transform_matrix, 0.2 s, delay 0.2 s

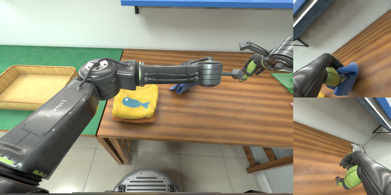R 505 -417 125, 13 0 -99, 84 -54 11, 35, tips 15 22 124, 21 72 126, 4 72 126, -12 72 122, -28 75 109. L 518 -199 91, 26 -2 -97, -97 4 -26, 5, tips 15 -38 124, 20 -60 126, 3 -56 125, -13 -51 122, -27 -52 109. Base. Head 0 52. Camera 97 -4 487, 62 0 -78, 0 -100 0
right matrix: 0.533 0.836 0.131 0.505 0.843 -0.538 0.003 -0.417 0.073 0.109 -0.991 0.125; gripper: 0.035; thumb: 0.015 0.022 0.124; index: 0.021 0.072 0.126; middle: 0.004 0.072 0.126; ring: -0.012 0.072 0.122; little: -0.028 0.075 0.109
left matrix: -0.043 -0.966 0.255 0.518 -0.999 0.039 -0.018 -0.199 0.007 -0.256 -0.967 0.091; gripper: 0.005; thumb: 0.015 -0.038 0.124; index: 0.020 -0.060 0.126; middle: 0.003 -0.056 0.125; ring: -0.013 -0.051 0.122; little: -0.027 -0.052 0.109
base: 0.000 0.000 0.000
head: -0.001 0.899

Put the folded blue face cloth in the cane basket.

right matrix: 0.533 0.836 0.131 0.505 0.843 -0.538 0.004 -0.417 0.073 0.108 -0.991 0.125; thumb: 0.015 0.021 0.125
left matrix: -0.044 -0.960 0.278 0.517 -0.999 0.041 -0.017 -0.194 0.005 -0.278 -0.961 0.119; gripper: 0.000; thumb: 0.021 -0.079 0.101; index: 0.019 -0.035 0.116; middle: 0.005 -0.043 0.119; ring: -0.012 -0.050 0.122
head: 0.001 0.899
